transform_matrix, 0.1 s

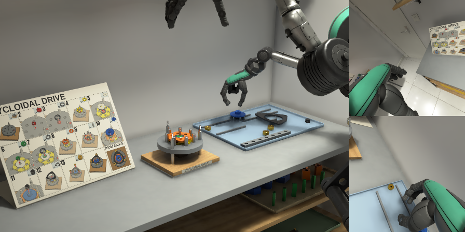R 342 -599 917, 1 0 -100, 94 -35 1, 31, tips 15 24 124, 23 70 125, 6 70 125, -10 40 66, -21 39 59. L 540 188 1366, 0 0 -100, -100 0 0, 96, tips 15 12 123, 21 -106 124, 4 -106 125, -13 -107 122, -28 -104 102. Base. Camera 624 1385 1572, -2 -94 -34, -100 3 0
right matrix: 0.349 0.937 0.014 0.342 0.937 -0.349 0.001 -0.599 0.006 0.013 -1.000 0.917; gripper: 0.031; thumb: 0.015 0.024 0.124; index: 0.023 0.070 0.125; middle: 0.006 0.070 0.125; ring: -0.010 0.040 0.066; little: -0.021 0.039 0.059
left matrix: 0.000 -1.000 -0.001 0.540 -1.000 0.000 0.005 0.188 -0.005 0.001 -1.000 1.366; gripper: 0.096; thumb: 0.015 0.012 0.123; index: 0.021 -0.106 0.124; middle: 0.004 -0.106 0.125; ring: -0.013 -0.107 0.122; little: -0.028 -0.104 0.102
base: 0.000 0.000 0.000

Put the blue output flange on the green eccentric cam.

right matrix: 0.470 0.882 0.012 0.327 0.882 -0.470 -0.011 -0.651 -0.004 0.015 -1.000 0.898; gripper: 0.033; little: -0.021 0.040 0.059
